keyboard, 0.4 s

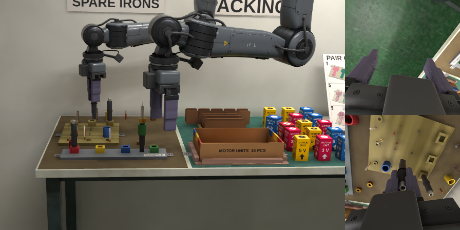R -253 393 1594, 0 100 0, -52 0 85, 16. L -14 322 1113, 0 100 0, -33 0 94, 94. Base. Camera 528, 1 27 96, 100 -3 0

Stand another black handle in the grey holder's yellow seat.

R> d21 r7 s84 x3
